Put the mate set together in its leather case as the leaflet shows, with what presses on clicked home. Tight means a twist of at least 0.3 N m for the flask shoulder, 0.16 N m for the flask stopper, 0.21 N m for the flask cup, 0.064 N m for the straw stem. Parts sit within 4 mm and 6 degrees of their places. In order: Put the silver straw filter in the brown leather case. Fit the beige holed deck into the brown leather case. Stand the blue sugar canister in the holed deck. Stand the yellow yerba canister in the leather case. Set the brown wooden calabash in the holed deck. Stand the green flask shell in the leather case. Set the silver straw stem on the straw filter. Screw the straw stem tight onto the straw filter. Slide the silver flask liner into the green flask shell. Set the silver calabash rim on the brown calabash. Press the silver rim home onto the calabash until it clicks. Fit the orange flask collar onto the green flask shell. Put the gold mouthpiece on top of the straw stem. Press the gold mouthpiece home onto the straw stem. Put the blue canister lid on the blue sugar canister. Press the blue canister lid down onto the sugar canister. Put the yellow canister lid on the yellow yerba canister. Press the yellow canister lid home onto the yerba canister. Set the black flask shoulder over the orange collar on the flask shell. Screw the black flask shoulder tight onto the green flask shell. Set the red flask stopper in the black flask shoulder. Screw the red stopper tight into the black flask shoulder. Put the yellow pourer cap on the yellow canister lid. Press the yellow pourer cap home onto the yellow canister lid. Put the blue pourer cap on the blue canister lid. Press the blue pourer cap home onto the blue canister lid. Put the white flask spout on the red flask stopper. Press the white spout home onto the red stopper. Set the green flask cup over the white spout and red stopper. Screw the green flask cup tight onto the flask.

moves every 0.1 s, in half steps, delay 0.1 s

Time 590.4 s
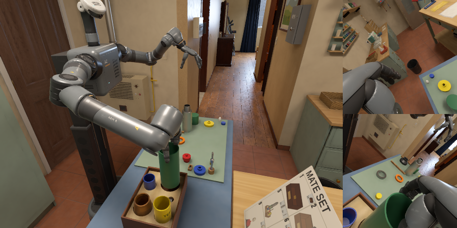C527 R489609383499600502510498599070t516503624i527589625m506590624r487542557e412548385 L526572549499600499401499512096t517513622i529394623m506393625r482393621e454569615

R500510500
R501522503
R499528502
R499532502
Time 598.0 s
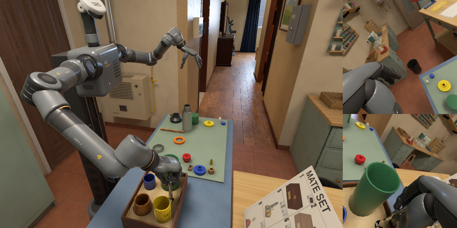C527 R490628365504600502591496541006t517536623i525560624m506557624r486543556e394546382 L526572549499600499401499512096t517513622i529394623m506393625r482393621e454569615

R498508499
R498518499501500498500
R498520499
R500518500
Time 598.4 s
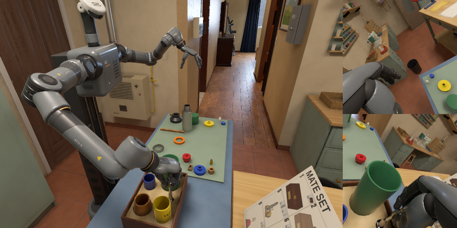C527 R490630365504600502591495541006t517536623i525560624m506557624r486543556e394547382 L526572549499600499401499512096t517513622i529394623m506393625r482393621e454569615

R500516500
R499514502
Re503500499
hold
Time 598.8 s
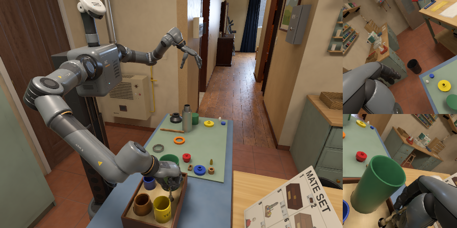C527 R490633364505600502591495541006t517536623i525560624m506557624r486543556e395549382 L526572549499600499401499512096t517513622i529394623m506393625r482393621e454569615

hold
hold
R503504493504500506500
R503504488508506512500
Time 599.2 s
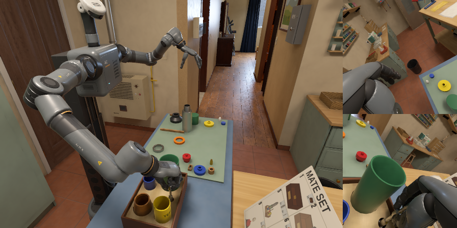C527 R490633364504600502591495541006t517536623i525560624m506557624r486543556e396550382 L526572549499600499401499512096t517513622i529394623m506393625r482393621e454569615

R500504489507534510500
R497506497501564507500
R494506499499572506500
R495506502498568504500
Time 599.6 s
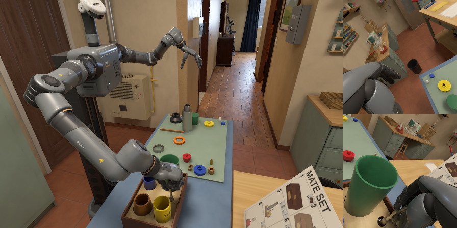C527 R490633363499600506600501509006t517536623i525560624m506557624r486543556e394544382 L526572549499600499401499512096t517513622i529394623m506393625r482393621e454569615

R499506502499550502500e503466503
Rm500493498
R501506498502506501500t501507498i500496499m500497499
R498508499t500499500i500501500m500501500
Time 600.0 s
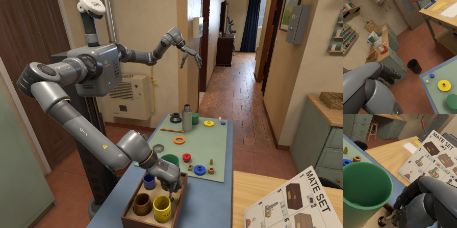C527 R490634363500600505598501481006t517535623i525560624m506556624r486543556e394539383 L526572549499600499401499512096t517513622i529394623m506393625r482393621e454569615

hold
Rt500499500i500502500m500502500
R499504502500482500500t500498500i500502500m500502500
R499500502501454498500t500497500i500503500m500504500
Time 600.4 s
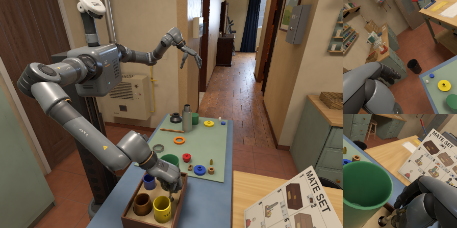C527 R490634363499600506598502482010t517533623i525562624m506558624r486543556e394540383 L526572549499600499401499512096t517513622i529394623m506393625r482393621e454569615

R497498501499438497500t500493500i501506500m500510500r500498504e497542497
R498496499500428496500i500505500r500497506
R501498498500412496500i500502500m500505500r500497507
R504498500500410496500r500499506
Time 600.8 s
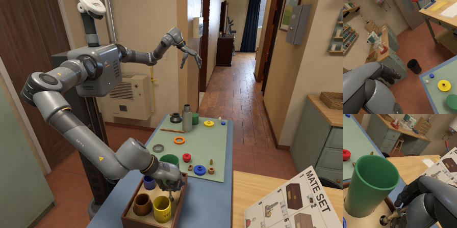C527 R489634363499600505595499532024t517527623i525568624m506568624r487541561e398552382 L525572549499600499401499512096t517513622i529394623m506393625r482393621e454569615

R505500502501444498500r500500504
Rt500504501i500498501m500497501r500500503
R501500503i500497501m500496501
Rt500504500i500496500m500495500r500500501
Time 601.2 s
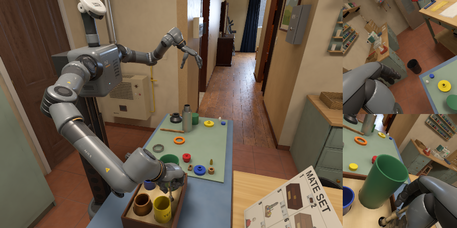C527 R490634363499600506578497562022t517528624i525567625m506566625r487540566e404557383 L526572549499600499401499512096t517513622i529394623m506393625r482393621e454569615

Rt500506500i499494500m500494500
R500502500i499494500m500494500
Rt500503500i499494500m500495500
Rt500499500i499493500m500494500
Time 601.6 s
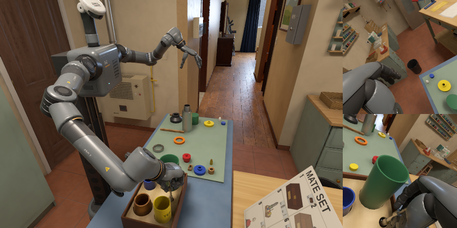C527 R490634363499600505579498562010t517533624i525560625m506560625r487540567e404557383 L526572549499600499401499512096t517513622i529394623m506393625r482393621e454569615

R500500500t500504499i500498499m500498499
Rt501512497i500496498m500497498r500500498
Rt502520494i500494497m500495497r500500497
Rt502521493i499491497m500492496r500500497
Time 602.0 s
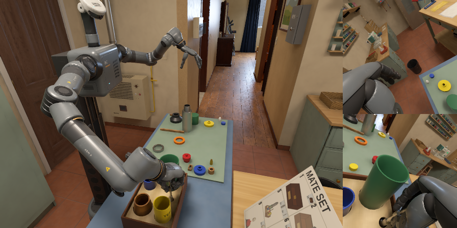C527 R490634363499600505579498562008t517534624i524558625m506558625r487540566e404557383 L526572549499600499401499512096t517513622i529394623m506393625r482393621e454569615

R498500499500514500500t502519493r500500497
R495500498499556502500i499490496m500490495r500500497
R492500499499588502500r500500497
R494500499499586502500r500500497
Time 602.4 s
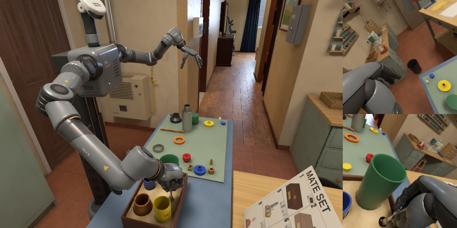C527 R490634363499600505593499538006t517535624i524558625m506558625r487540562e396550382 L526572549499600499401499512096t517513622i529394623m506393625r482393621e454569615

R497500501501572503500
R504500502501564503500r500501497
R506500501499544502500
R506500501500520500500t502517494i499492497m500492496
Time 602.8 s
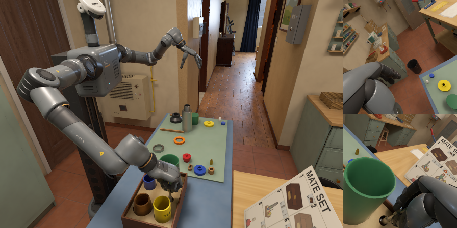C527 R490634364500600506599501485006t517535624i524558624m506558624r487541558e394541383 L526572549499600499401499512096t517513622i529394623m506393625r482393621e454569615

Rt501508498i500496499m500496499r500500501
R500502500t500499500i500501500m500501500
Rt500499500r500499501
R500502500500498500500t500498500i500501500m500501500
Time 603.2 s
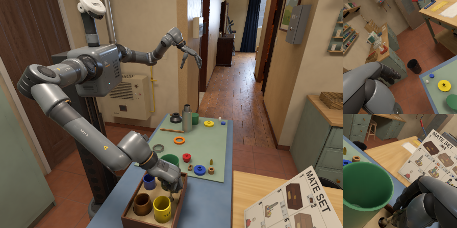C527 R490634364500600506598501480009t516533624i525559625m506559625r487541559e394541383 L526572549499600499401499512096t517513622i529394623m506393625r482393621e454569615

R498502499500478500500t500498500i500502500m500502500
R496500498500452500500t500496500i500504500m500504500
R495498498499438497500t500493500i501508500m500508500r500500504
R497498497500428496500t500495500m500506500r500500505
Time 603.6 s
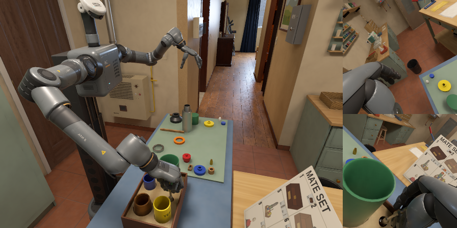C527 R490634363499600506600501505016t516530624i525562625m506563625r487540559e394546382 L526572549499600499401499512096t517513622i529394623m506393625r482393621e454569615

R501498498500408496500r500500505
R504498500500412496500r500500504
R505500502501450498500
R505502504t501507500i500495500m500495500r500500502
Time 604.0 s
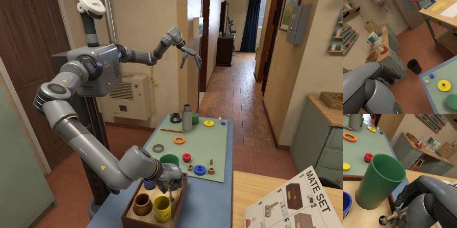C527 R490634363500600506580496560025t516526624i525568625m506568625r487540565e403558383 L526572549499600499401499512096t517513622i529394623m506393625r482393621e454569615

R500500504500498500500
R497500501i499495500m500494500
Rt500500499i499495500m500494500
Ri499495500m500494500
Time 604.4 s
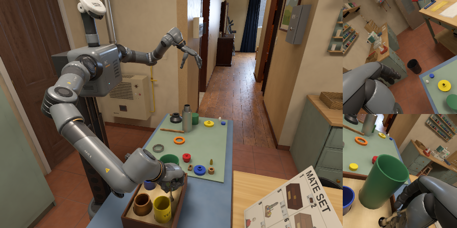C527 R490634363500600506578496562014t517532624i525562625m506562625r487540567e404558384 L525572549499600499401499512096t517513622i529394623m506393625r482393621e454569615

Ri499494500m500494500
Rt500499500i499494499m500494499
Rt500502500i500498499m500499499
Rt501511498i500497499m500497498r500501498
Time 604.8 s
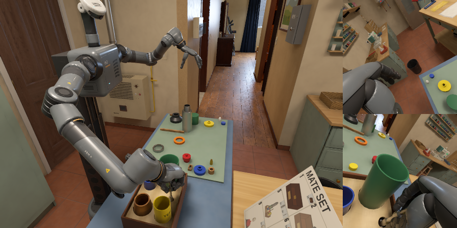C527 R491634363500600506578497562010t517530623i524557625m506556625r487540567e404558384 L526572549499600499401499512096t517513622i529394623m506393625r482393621e454569615

Rt502518495i500495498m500495497r500500497
Rt502518494i499492497m500493496r500500497
R500498500499518502500t502518494i499490496m500491496r500500497
R498498499498562504500r500500497
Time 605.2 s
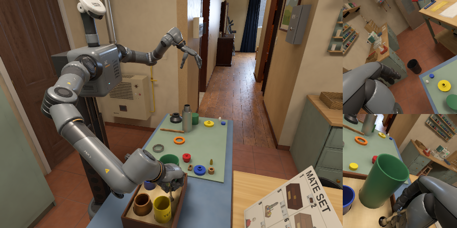C527 R491634363500600506579497561007t517533623i524557625m506556624r487540564e402557383 L526572549499600499401499512096t517513622i529394623m506393625r482393621e454569615

R496498498498592504500r500500497
R496496500498586504500m500491496r500500497
R499498502499572502500
R504498502499564502500r500501497
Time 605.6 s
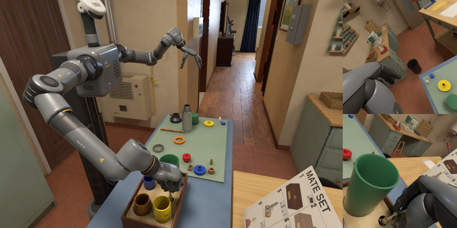C527 R490634363499600505600501506007t517533623i524557624m506556625r487540560e394544382 L525572549499600499401499512096t517513622i529394623m506393625r482393621e454569615

R504498500502542501500
R504498500t502515495i499492497m500492496e508486501
R503498499500502500500t501506498i500497499m500497498r500500501
R500500500t500499500i500501500m500501500r500499502
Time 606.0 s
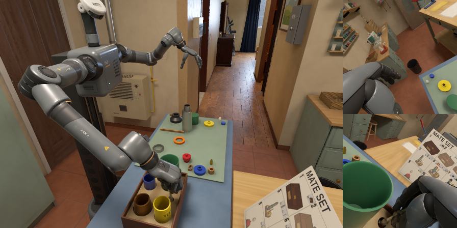C527 R491634363500600506598501481007t517533623i524557624m506556625r487541557e395540383 L526572549499600499401499512096t517513622i529394623m506393625r482393621e454569615

Rt500499500i500501500
Rt500499500i500502500m500502500
R497500501500478500500t500498500i500502500m500502500
R496498500501452498500t500496500i500505500m500505500e486540496
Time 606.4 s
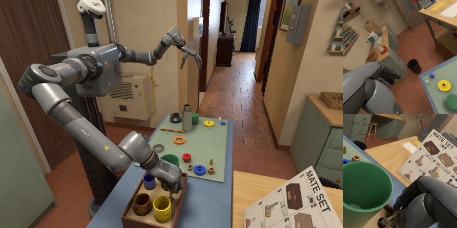C527 R491634363500600505599501483011t517531623i525559625m506558625r487540559e395541383 L526572549499600499401499512096t517513622i529394623m506393625r482393621e454569615

R491498500501438498500t500493500i501508500m500511500r500500503
R490500498499428497500t500496500r500500505
R501498498501410494500t500499500m500505500r500500506
R506498501500412496500
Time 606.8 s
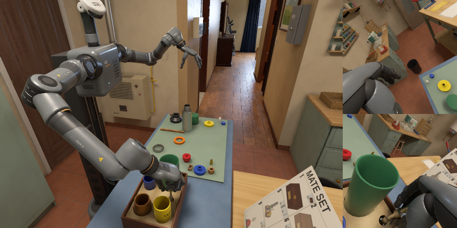C527 R489634363499600505594499534026t517525623i525567625m506568625r487540563e397554382 L525572549499600499401499512096t517513622i529394623m506393625r482393621e454569615

R507500503501450498500m500499500
R505500504t500505500i500495500m500495500r500500501
R498500504499498502500m500495500r500500501
R497500501t500504500i499495500m500494500
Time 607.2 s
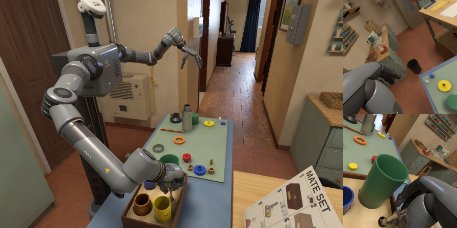C527 R491634363500600505579497562021t517528623i525565625m506566625r487540566e403559384 L526572549499600499401499512096t517513622i529394623m506393625r482393621e454569615

Rt500503500i499494500m500494500
Rt500503500i499495500m500494500
Rt500503501i499494500m500494500
Rt500499500i499494499m500499499
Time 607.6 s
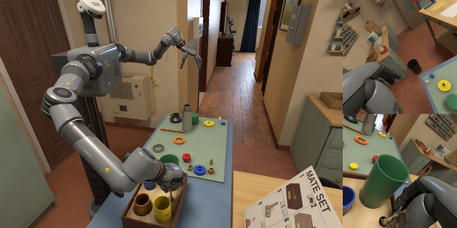C527 R490634363499600505578497562010t517532624i525558625m506559625r487540567e403559384 L526572549499600499401499512096t517513622i529394623m506393625r482393621e454569615

Rt500502499i500498499m500498499
Rt501510497i500497499m500495498r500500499
Rt501515495i500495498m500493497r500500497
Rt501514496
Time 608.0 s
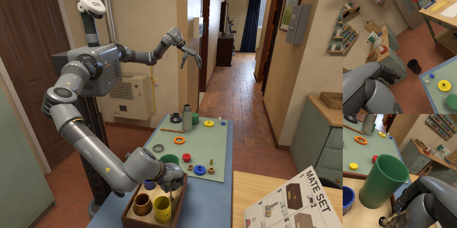C527 R490634363499600505578498562008t517532623i524556625m506557625r487540566e403559384 L526572549499600499401499512096t517513622i529394623m506393625r482393621e454569615

R500500500500518500500i500494498m500493497r500500497
R496500500499562502500r500500497
R494498499501590503500r500500497
R495498502501584503500t502514496i499493498m500492497r500500497
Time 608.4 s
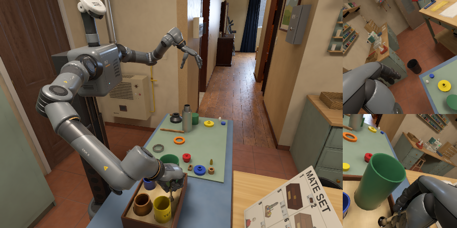C527 R490634363499600505593499535007t517533623i524556625m506557625r487540562e395551382 L526572549499600499401499512096t517513622i529394623m506393625r482393621e454569615

R501500503499570502500t502516495i499492497m500491496r500500497
R505500502499564502500t502518494
R506500501501542503500r500501498
R504498500502516501500t502516495i500494497m500492496
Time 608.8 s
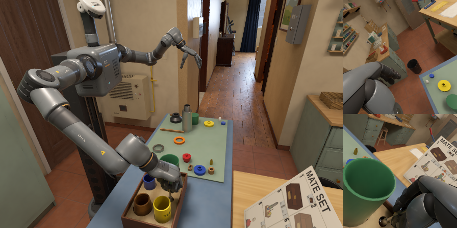C527 R490634364500600505599501484006t517533623i524555624m506557625r487540559e394542382 L526572549499600499401499512096t517513622i529394623m506393625r482393621e454569615

R503500499t501506498i500497499m500497498
Rt500499500i500501500m500501500r500499501
Rt500499500i500501500
R499502502500498500500t500498500i500502500m500501500
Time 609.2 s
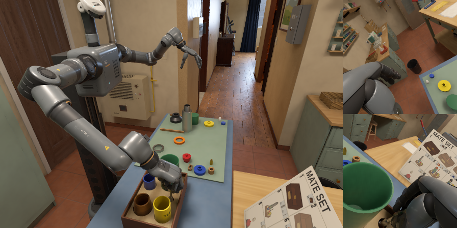C527 R491634363500600506598501481009t517532623i524557625m506559625r487541558e394542382 L526572549499600499401499512096t517513622i529394623m506393625r482393621e454569615

R497502501498478499500t500498500i500502500m500502500
R494500499499450497500t500496500i500505500m500505500r500500501
R491496496502436496500t500493500i501510500m500510499r500500504
R495496498500426496500t500496500r500500505
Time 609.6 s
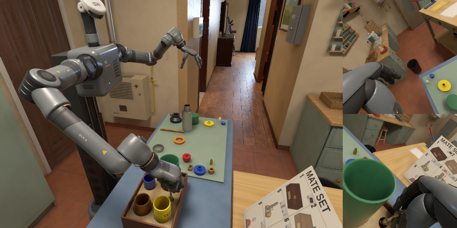C527 R490634364500600506600500506017t517528623i525560624m506562625r487540559e393547382 L526572549499600499401499512096t517513622i529394623m506393625r482393621e454569615

R501498498498406495500t500499500m500504500r500500505
R504500500500414496500r500500504
R505500502501454498500m500499500
R505500504t500506500i500496500m500496500r500500502
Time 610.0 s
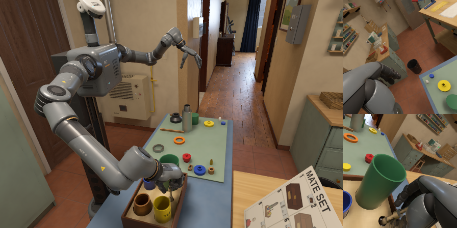C527 R490634363501600506579496561026t517526623i525568625m506568625r487540565e403559384 L526572549499600499401499512096t517513622i529394623m506393625r482393621e454569615

R499500502t500505500m500495500
Rt500504500i500495500m500495500
Rt500504500i500495500m500495500
R502502501t500504500i500495500m500495500
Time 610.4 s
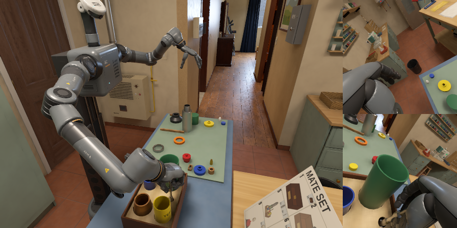C527 R490634363501600506578496562016t517531623i525563625m506563624r487540567e403559384 L525572549499600499401499512096t517513622i529394623m506393625r482393621e454569615

R502502501t500504500i500495500m500495500
Rt500498500i500495500m500495500
Rt500498500i500495500m500500499
Ri499494500m500501500
